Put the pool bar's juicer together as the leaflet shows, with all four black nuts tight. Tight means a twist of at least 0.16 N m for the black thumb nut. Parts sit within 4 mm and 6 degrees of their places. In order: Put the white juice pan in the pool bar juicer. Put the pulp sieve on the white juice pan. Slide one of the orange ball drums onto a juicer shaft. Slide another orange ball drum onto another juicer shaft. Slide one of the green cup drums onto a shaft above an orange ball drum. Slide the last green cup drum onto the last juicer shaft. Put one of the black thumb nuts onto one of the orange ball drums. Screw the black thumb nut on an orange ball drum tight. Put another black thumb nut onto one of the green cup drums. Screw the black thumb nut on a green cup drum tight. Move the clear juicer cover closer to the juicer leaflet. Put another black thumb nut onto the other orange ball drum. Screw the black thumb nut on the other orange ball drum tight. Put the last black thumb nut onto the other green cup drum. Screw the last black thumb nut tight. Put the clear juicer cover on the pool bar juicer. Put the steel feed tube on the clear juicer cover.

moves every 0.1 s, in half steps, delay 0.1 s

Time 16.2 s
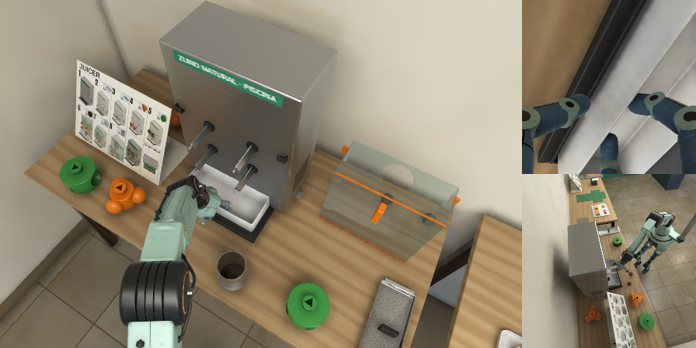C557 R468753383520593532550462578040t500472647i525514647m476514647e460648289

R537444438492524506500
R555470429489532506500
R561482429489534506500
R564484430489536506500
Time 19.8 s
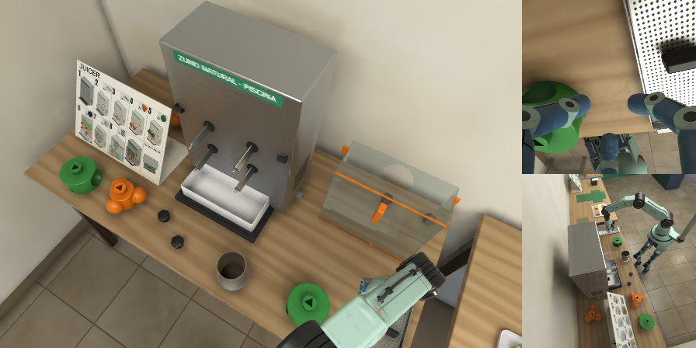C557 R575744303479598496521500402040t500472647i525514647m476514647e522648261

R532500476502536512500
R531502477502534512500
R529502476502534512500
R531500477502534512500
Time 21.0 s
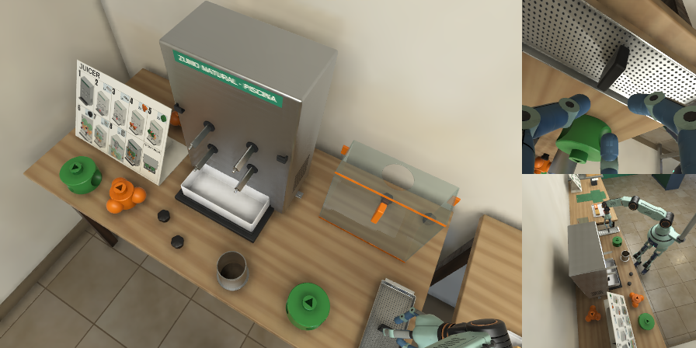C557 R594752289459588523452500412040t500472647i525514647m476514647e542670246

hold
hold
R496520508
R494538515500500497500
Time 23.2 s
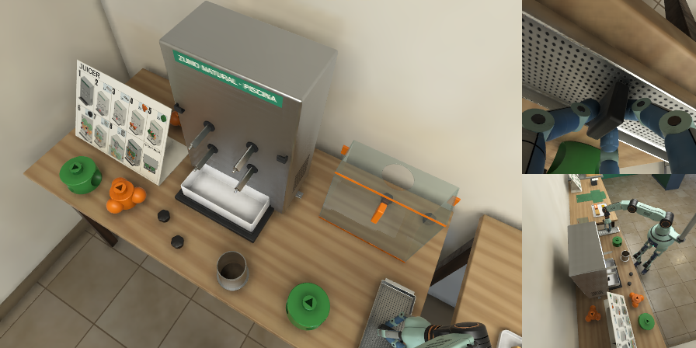C557 R594764291460589523451501413019t500481647i515509648m486509648e543676247

Rm506496499
R501500502m505495499
Rm506495499
Rm506495499
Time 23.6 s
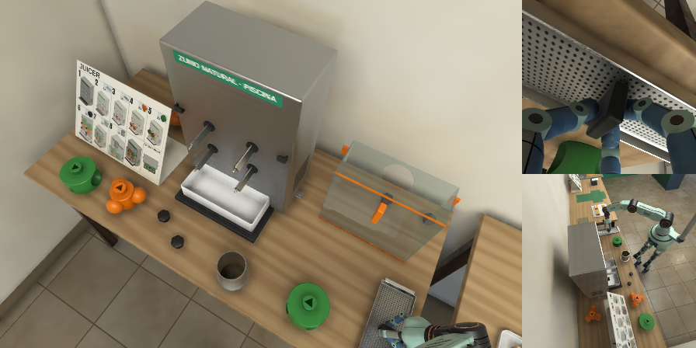C557 R594764291460589523451501413017t500480647i515509647m490508648e543676247

Rm506495499
Rt500511495i487492493m513490490
Rt500521489i476486484m524483479
Rt500528483i469482475m530479469
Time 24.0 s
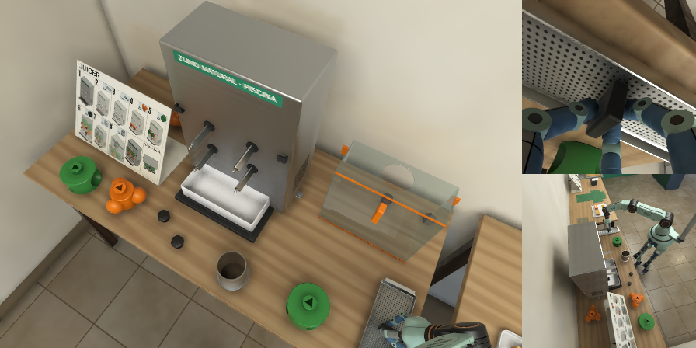C557 R594764291460589523451501413013t500481647i513508646m494507648e543676247

Ri474484478m526480474
Ri475484479
Rm525480475
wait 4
R500496500
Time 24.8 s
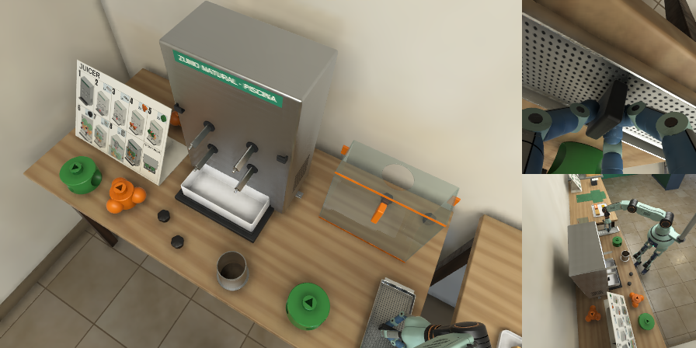C557 R594765291460589523451501413006t500482646i508506643m498506645e543676247

Rt500527484m524480476
hold
hold
R502484499
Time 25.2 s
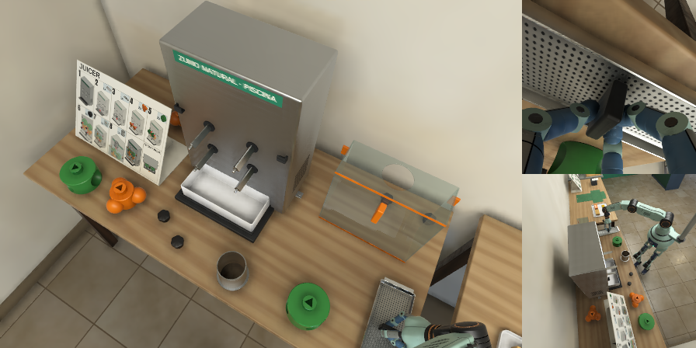C557 R594764291460589523451501413006t500482646i508506643m498506645e543676247

R502470499
R499464498
R499466498
R500476500m523479477
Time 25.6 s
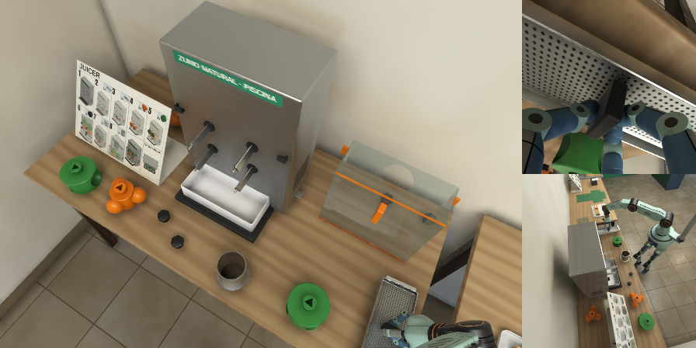C557 R594759291460589523451501413006t500482646i508506643m498506645e543673247

hold
hold
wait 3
R500500500t500528483m522479477
hold
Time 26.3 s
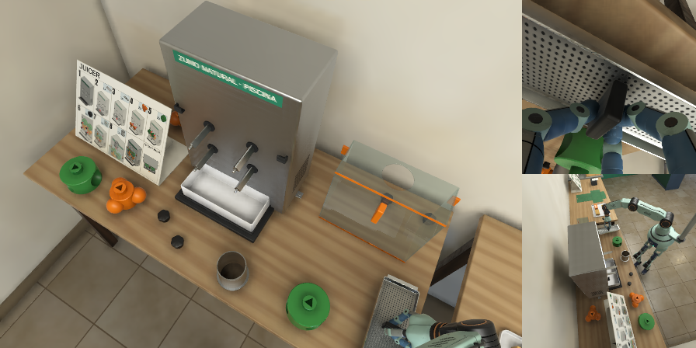C557 R594757291460589523451501413006t500482646i508506643m498506645e542671247

hold
hold
R489468506500488500500
R477440516500476500500
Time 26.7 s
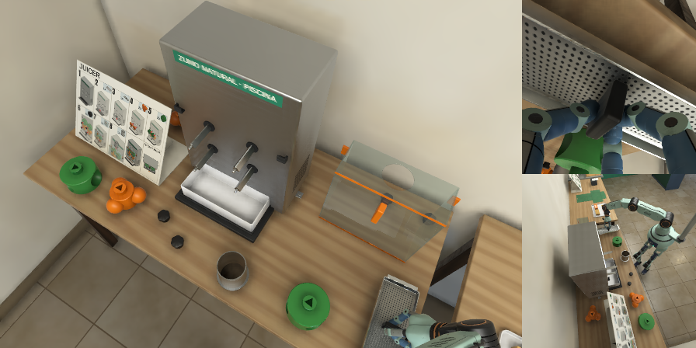C557 R593756291459589523452500412006t500482646i508506643m497506645e542672247

R469450523500470500500
R465474526500466500500m521478478
R464486529500462500500
R463486530501462502500
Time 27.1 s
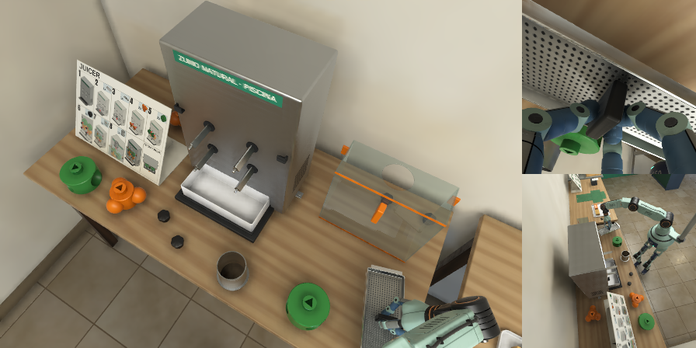C557 R586747296456589512475501403006t500482646i507506643m497506645e539668251

R462488529501462502500
R462488529500462500500
R462486529500464500500
R463486528500464500500
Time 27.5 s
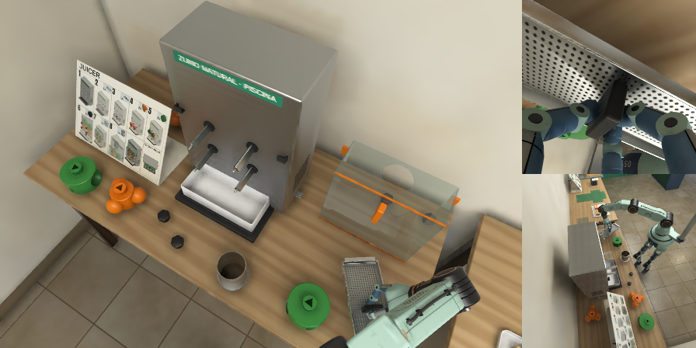C557 R578745302454589499504501400006t500482646i507506643m497505645e535668258

R463488528498464501500
R462488529500462500500
R462488529500462500500
R462486529500464500500t501528482m520478479
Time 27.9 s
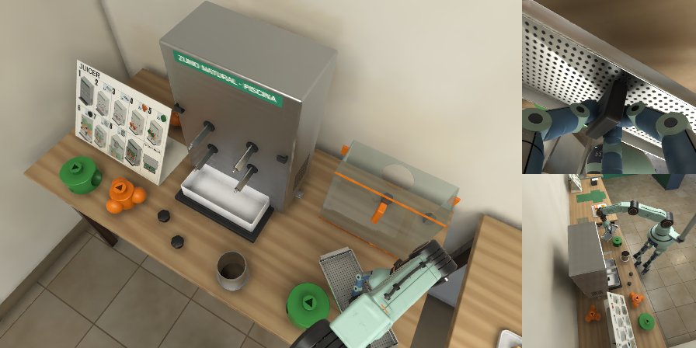C557 R568742309457589484535501406006t500482646i507506643m497505645e528667266

R462486529500464500500
R462486526500464500500
R460488527500464500500
R462486529498464501500
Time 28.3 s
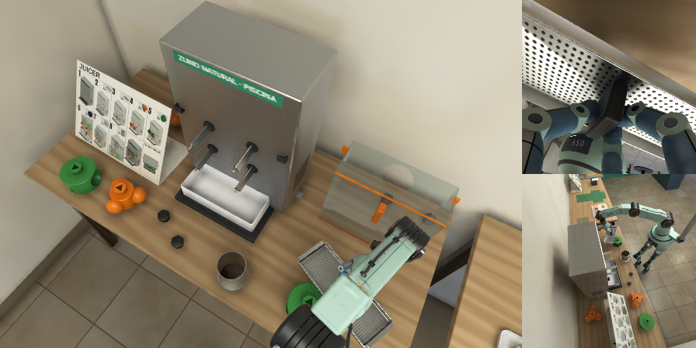C557 R561740314462589475557501418006t500482646i507506643m497506645e523665271

R462486529498462501500
R463488528500464500500
R460488527500462500500
R460486527500462500500
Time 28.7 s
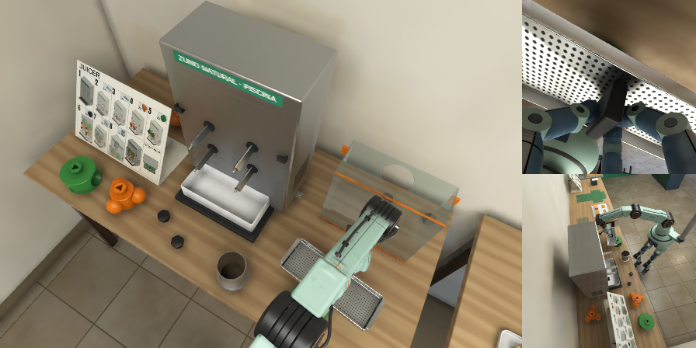C557 R552737320471589464578500438006t500482646i507506643m497506645e516664277

R460486527500464500500
R459488529500464500500t501529482m519477480
R460488527500464500500
R460488527500464500500
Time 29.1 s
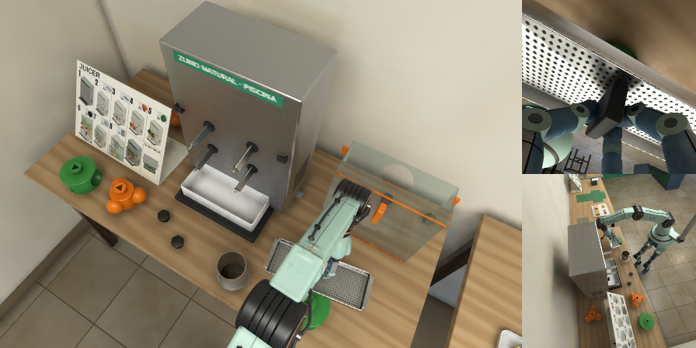C557 R544735326483589458593500462006t500482646i507506643m497506645e508661281

R461488524500464500500
R461488524500462500500
R459490523500464500500
R457490523500462500500
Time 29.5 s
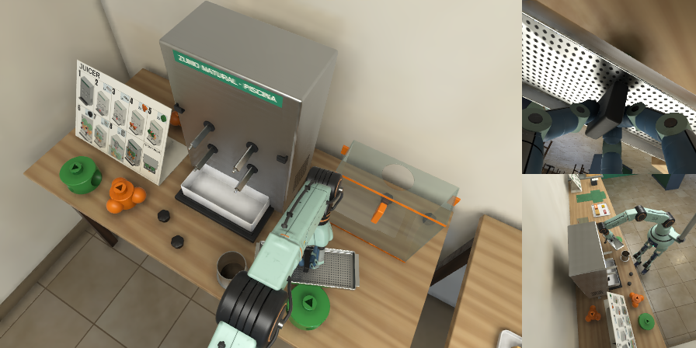C557 R535733331496589455599500490006t500482646i507506643m497506645e499657284

R458490521500462500500
R458490521500464500500
R460492520500464500500
R463492518500466500500
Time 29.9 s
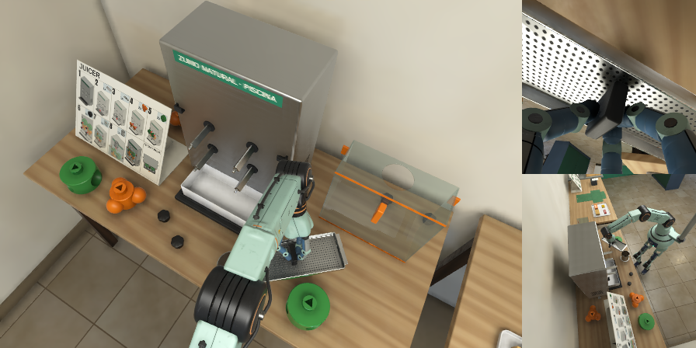C557 R525731336511589456598499522006t500482646i507506643m497505645e488651286

R476494512500478500500
hold
hold
R500498500
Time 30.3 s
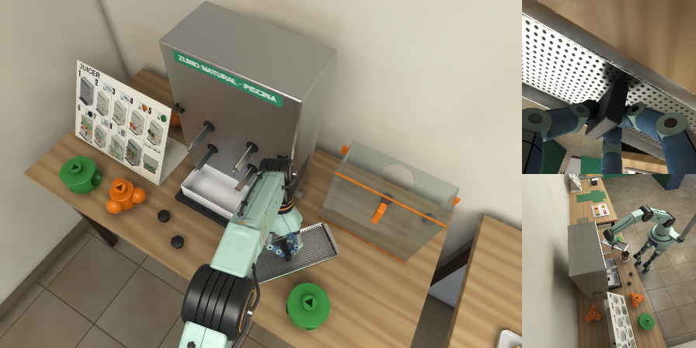C557 R522731338515589457595499531006t500482646i507506643m497506645e486650286

R496498501501498502500
R481496508500484500500t501529481m518477480
R466492518500470500500
R458492521500464500500
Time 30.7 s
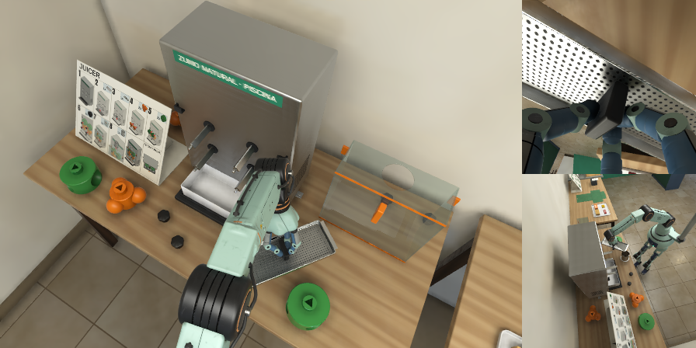C557 R519730340520589459591499543006t500482646i507506643m497505645e482648285

R458492519500464500500
R460490520500462500500
R460490520500464500500
R457492520500462500500
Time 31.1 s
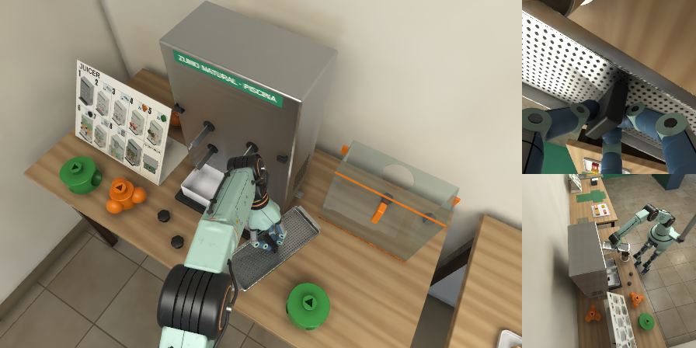C557 R510728344531589467575499566006t500482646i507506643m497505645e475643284

R458492519498464501500
R460490520500464500500
R460494520500462500500
R458494519500462500500t501529481m518477481
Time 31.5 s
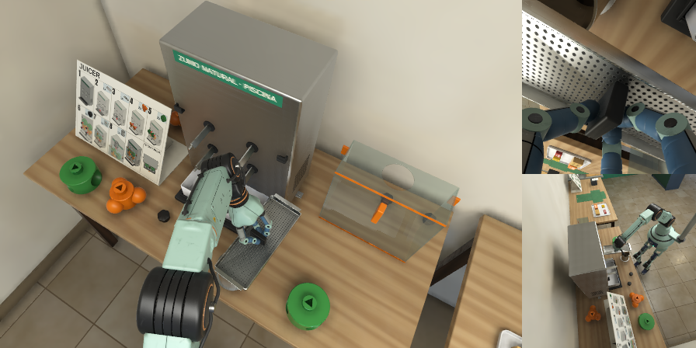C557 R502727348538589475556499583006t500482646i507506643m497505645e470641283

R458494521500464500500
R457498523500464500500
R455500527500464500500
R454502530498464501500
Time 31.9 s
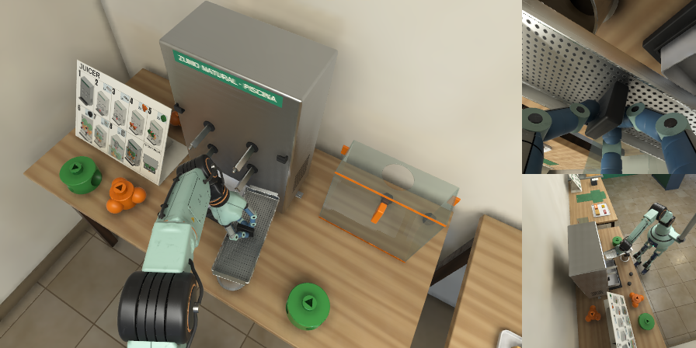C557 R492727354544589487530499595006t500482645i507506643m497505646e464637281

R454504530498464501500t501529481
R454508530501464502500t501529481i477484480
R456508531501462502500t501529481
R462508529500462500500t501530481m517476482
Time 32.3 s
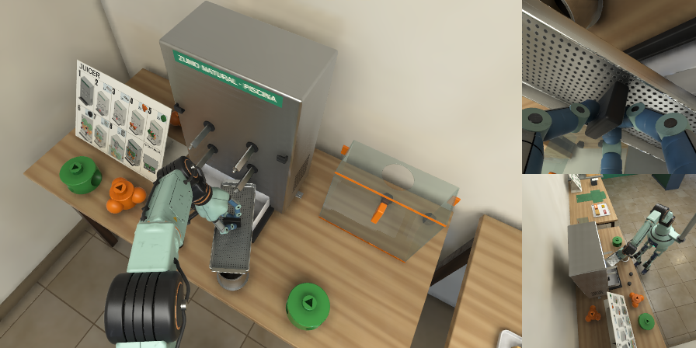C557 R482728361546589500503499600006t500482645i507506643m497505646e460637281

R466506528500462500500t501530481
R472504526500464500500t501530481
R475504523500464500500t501530480
R478506521501462502500t501530480
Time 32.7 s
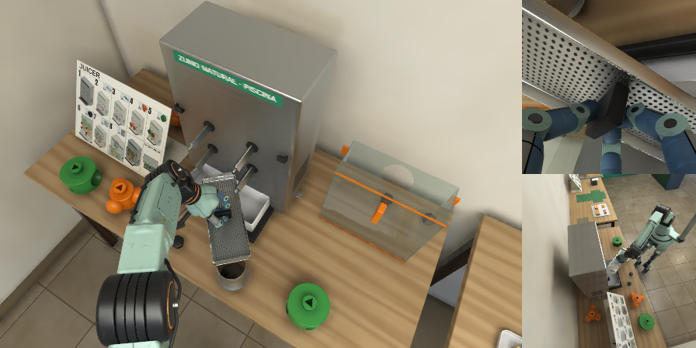C557 R475730367544589513474499597006t500482646i506506643m496505646e457637281

R478506521501462502500t501530480
R478504521500464500500t501530480m518477481
R479504522500464500500t501530480
R479504522500462500500t501530480
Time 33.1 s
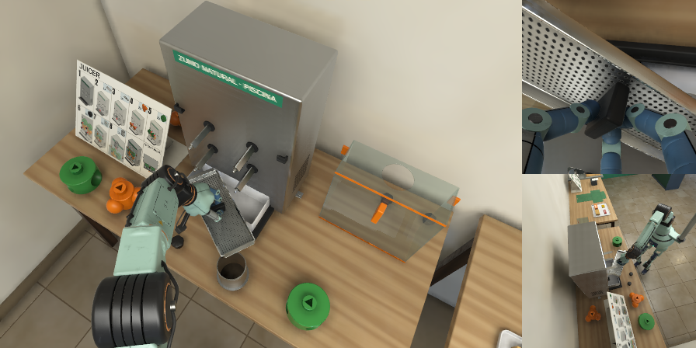C557 R470732372539589525448499585006t500482645i506506643m496505646e456636280

R479504522500462500500t501530480
R479504522500464500500t501530480
R482506522498464501500t501530480
R491514530498468501500t501530480
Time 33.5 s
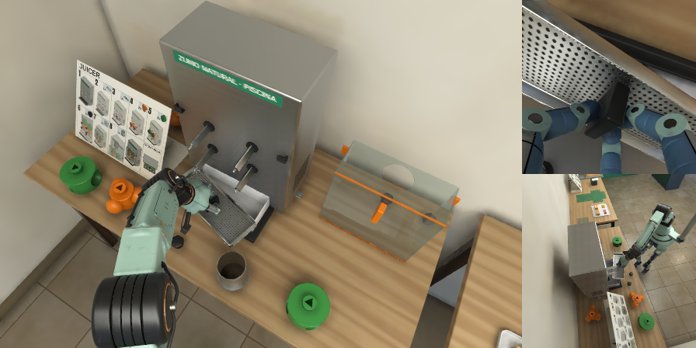C557 R465733378530589535426499567006t500482645i506506643m496505646e456635280

R499518537501474502500t501530480
R503512523500486500500t501530480
R501502507t501530480i477485480
Rt501530480i478484480
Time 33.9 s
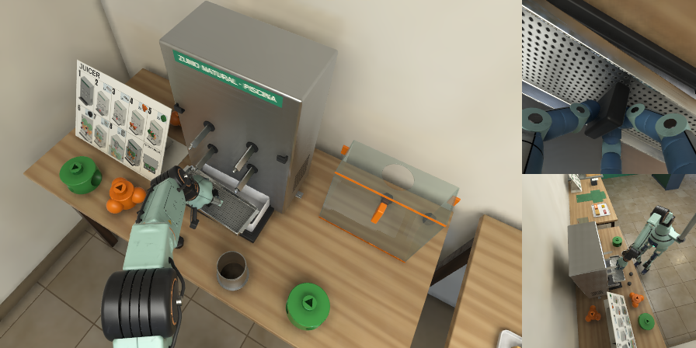C557 R465736384524589539416499555006t500482645i506506643m496505646e457639283

Rt501530480
R501498502t501530480
R509504514500496503500t501530480
R517510527498492504500t501530480
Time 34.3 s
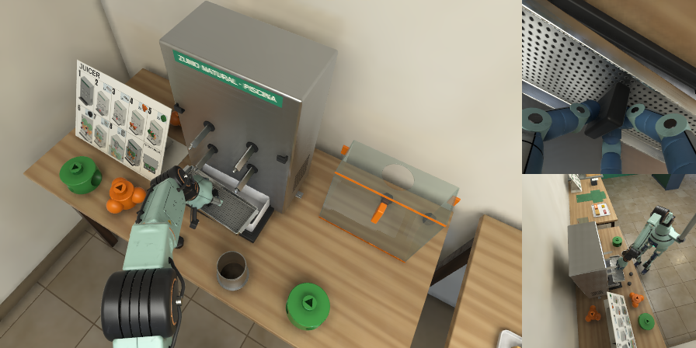C557 R465736384524589539416499554006t500482645i506506643m496506646e457639283

R522514533497492503500t501530480
R519514533497492503500t501530480
R518512532498492504500t501530480
R520512530498492504500
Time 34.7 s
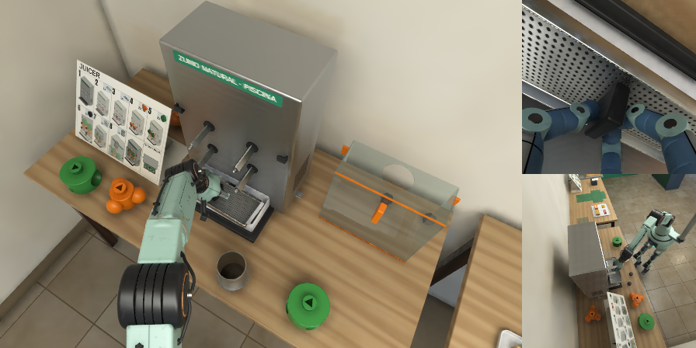C557 R469739391519590538413498549006t500482645i506506643m496506646e460646287

R513516523
R509520514500498500500
R509512505
R513506503502500499500
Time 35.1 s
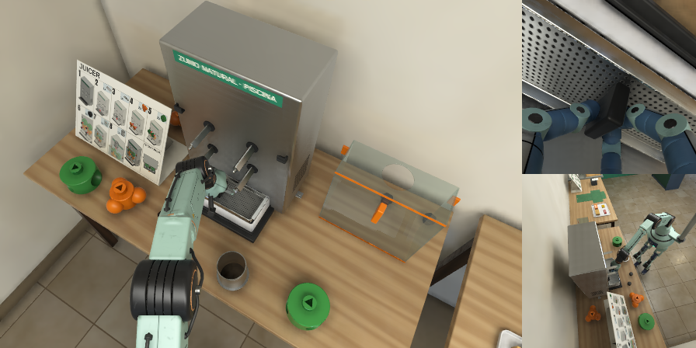C557 R472744396517591538411497546006t500482645i506506643m496506646e462653291

R508506501506500495500
R499512498508500491500
R495514497505500491500
R495514497503500495500t501529480i478484480
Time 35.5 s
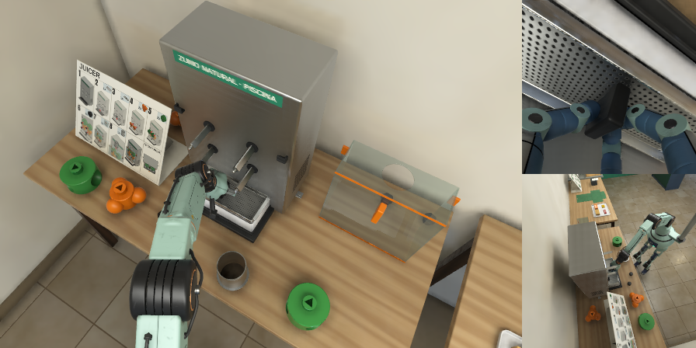C557 R473746396521589541411499546006t500483645i506507643m496506646e462653291

R497512500t501529480
R497510500t501529480
Rt501529480
R500500500t501529480
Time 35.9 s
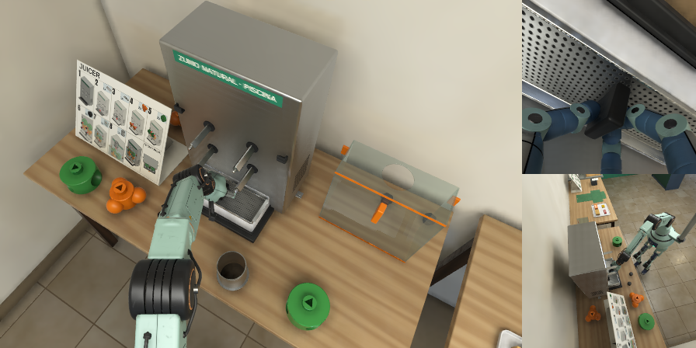C557 R472749396522588542411500546006t500483645i505507643m496506646e461654292

Rt501529480
Rt501529480
R499500498t501523486i482488486m517485486
Rt500508496i494495496m505493496
Rt500499500i501500500m499500500
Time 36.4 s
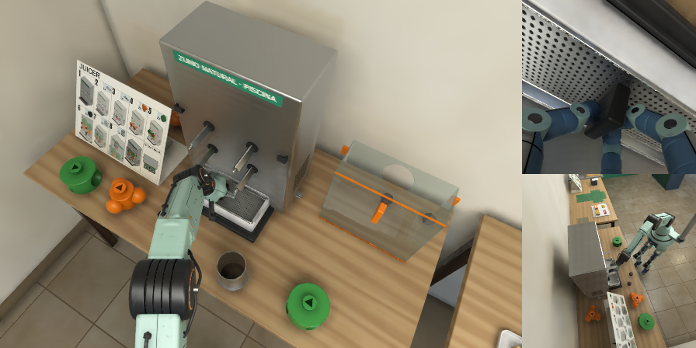C557 R472749396522588542411500546006t500483645i506507643m496506646e461654292

Rt500497500i503501500m497501500
Rt500496500i504502500m496502500
Rt500485500i516507502m480510500
Rt500484501i520508503m477510500
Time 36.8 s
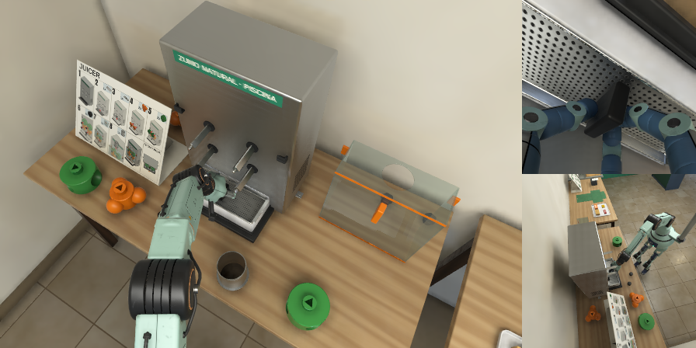C557 R472749396522588542411500546013t500479646i508509643m493508647e461654292

Rt500492501i515506503m483507500
Rt500501501m493502500
Rt500504500i504501501
R500502500
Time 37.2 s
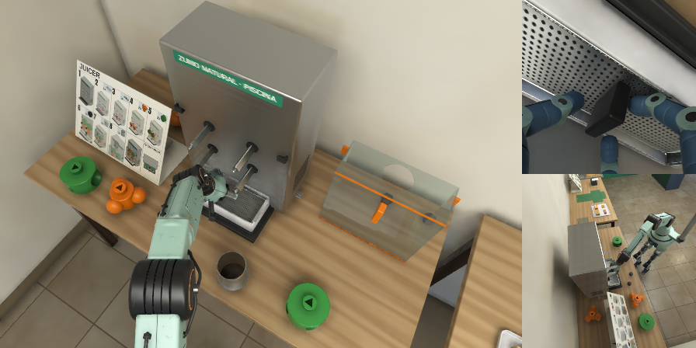C557 R472749396522588542411500546046t500467647i524515646m473516647e461654292

Ri504501501
Ri505501501
hold
Ri506501501
hold
Ri506501501
Ri506501501
Ri507501501
R499500498
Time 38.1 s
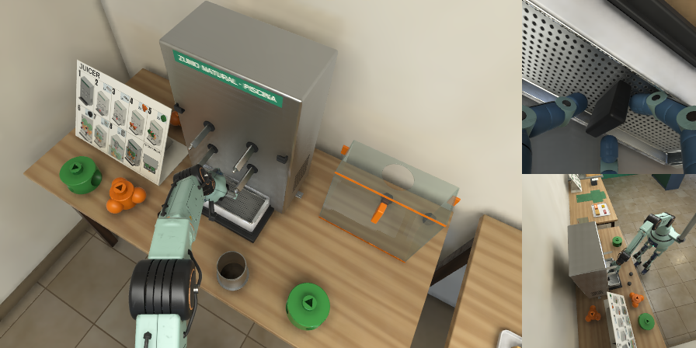C557 R472749396522588542411500547045t500469646i526515647m473516647e461654292

R497498497
R496494495
R496490493i505501500
R496492495
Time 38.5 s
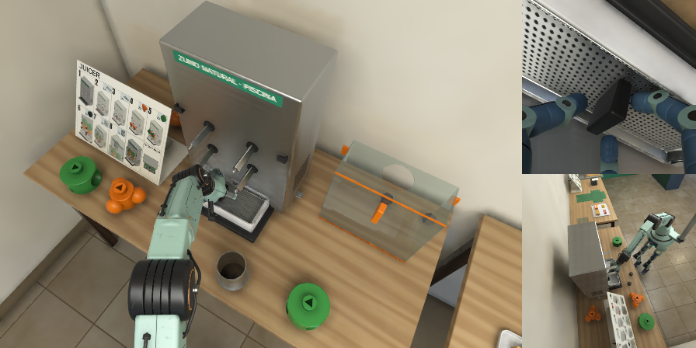C557 R472747395522588542411500547047t500469646i528516647m473516647e461652291

Ri504501500
hold
Ri501501500
R499494496t500494500i506504500m495503500
R491462476500502500500i507505500
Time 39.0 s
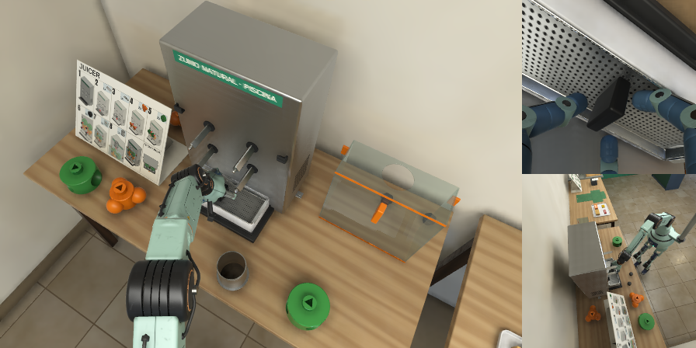C557 R472747395522588542411500546048t500469646i530516647m473516647e461652291

R485428456500506503500i504503500
R493412444499514506500i499500500
R507410440499522508500
R516412440499526511500
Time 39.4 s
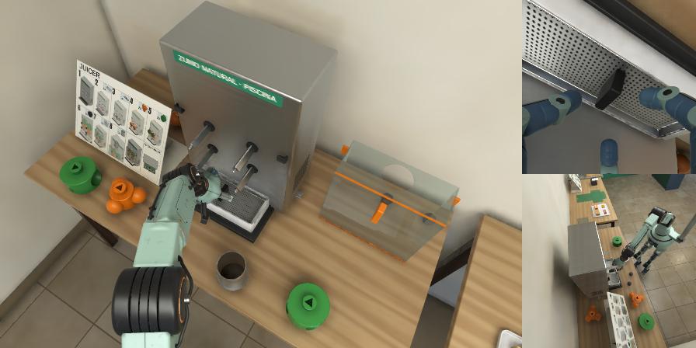C557 R470734387522588541414498551059t500463646i535519647m468518647e460639283

R517412442499528511500
R517412439500528513500i499500500
R517412439502528512500
R519414441502528512500
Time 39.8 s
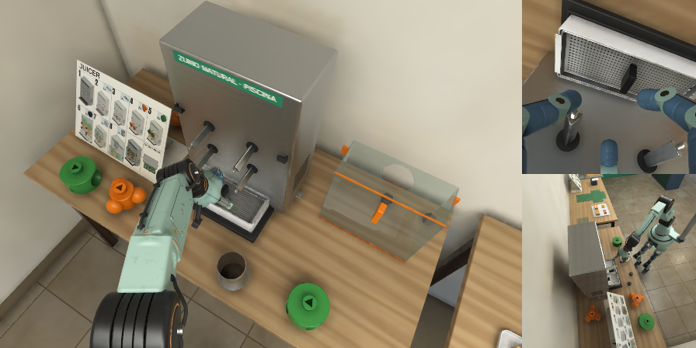C557 R473714373522590537426490567058t500463646i533518647m468519647e462625269

R518416444502528512500
R519426451501530514500
R521444462501530514500
R515470480499520508500
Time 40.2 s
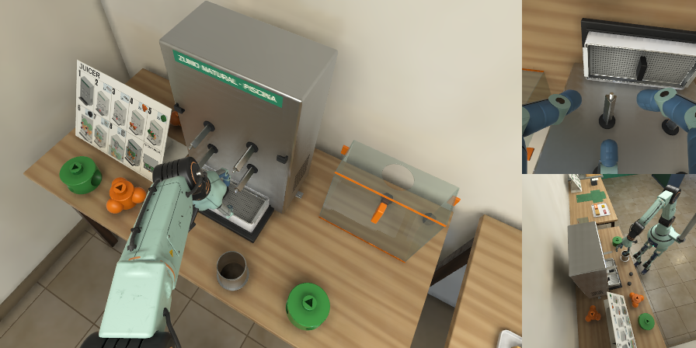C557 R477696361521591535444482581058t500463646i532519647m468519647e463615255

R505490493
hold
hold
hold
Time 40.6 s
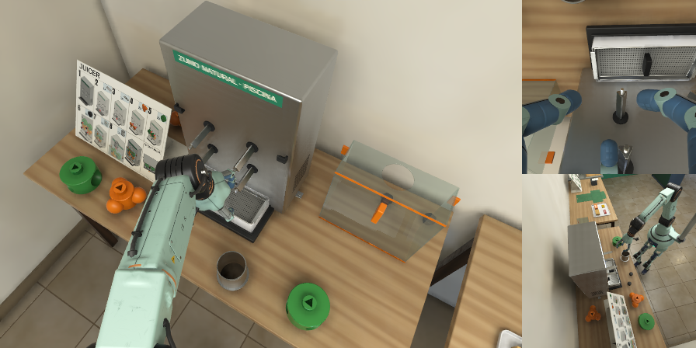C557 R479692358520592533452480585058t500463646i532519647m468519647e463613253

B501501500
B502504500
B503507500
R498500501 B504509500
B506512500
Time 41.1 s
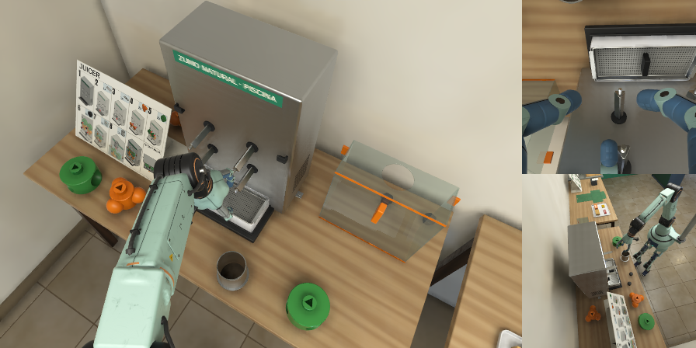C557 R478692359520592533452480585058t500463646i532519647m468519647e462613254

B507515500
B508517500
B509519500
B510522500
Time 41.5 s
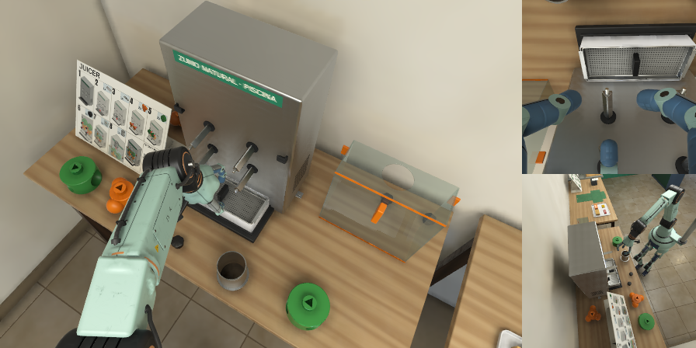C557 R472692363520592533452480585058t500463646i532519647m468519647e456613258

B511524499
B513526499
B513527500
B514530500
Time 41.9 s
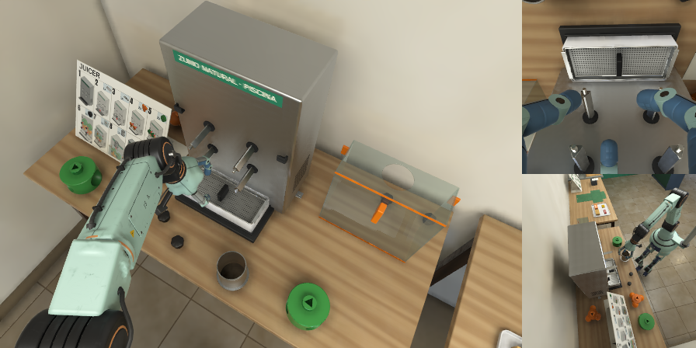C557 R462692369520592533452480585058t500463646i532519647m468519647e446613264

B515532500
B516533500
B516534500
B517536499
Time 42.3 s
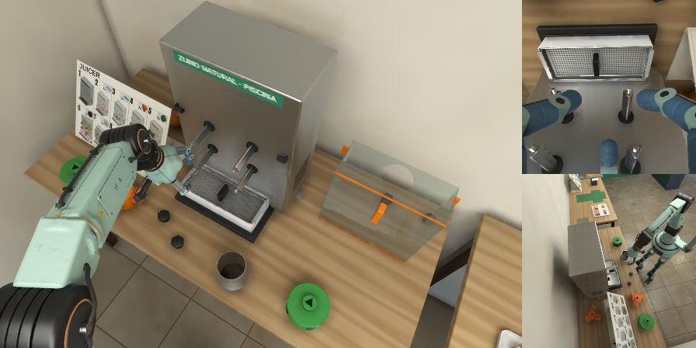C557 R449692377521592533452480585058t500463646i532519647m468519647e434613272

B517537499
B518537500
B518538500
B518539500
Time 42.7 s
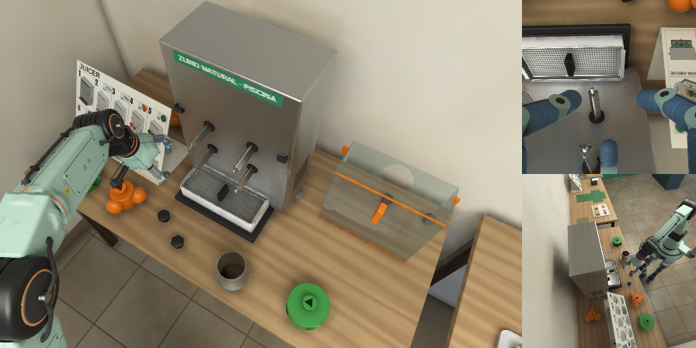C557 R434692386521592533452480585058t500463646i532519647m468519647e418613281

B518539500
B519539500
B519539499
B518539499
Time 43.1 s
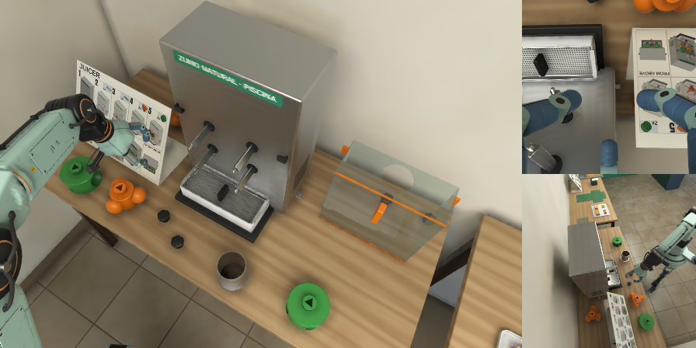C557 R416692398521592533452480586058t500463646i532519647m468519647e398613294

B518539500
B518537500
B518537500
B517537499
